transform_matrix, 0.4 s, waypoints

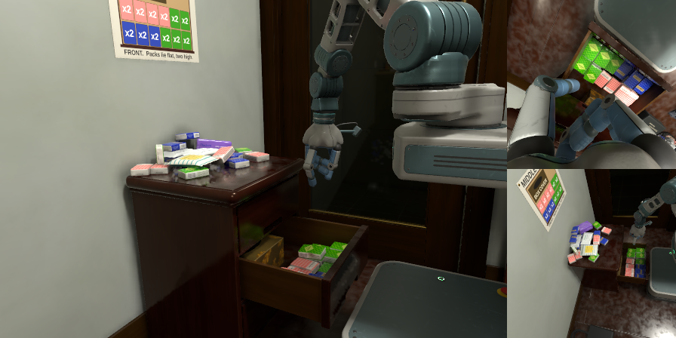R 401 -87 532, 6 -2 -100, 18 98 -1, 63, tips 0 -41 158, -23 0 97, 0 41 157, 15 0 129. Base. Camera 45 853 793, 52 -83 -23, -85 -52 -4
matrix: -0.982 0.180 0.060 0.401 0.180 0.984 -0.021 -0.087 -0.062 -0.009 -0.998 0.532; gripper: 0.063; thumb: 0.000 -0.041 0.158; index: -0.023 0.000 0.097; middle: 0.000 0.041 0.157; ring: 0.015 0.000 0.129
base: 0.000 0.000 0.000

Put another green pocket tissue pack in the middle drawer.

matrix: -0.957 0.280 0.072 0.422 0.279 0.960 -0.026 -0.102 -0.076 -0.005 -0.997 0.631; thumb: 0.000 -0.040 0.158; index: -0.024 0.000 0.098; ring: 0.017 0.000 0.127
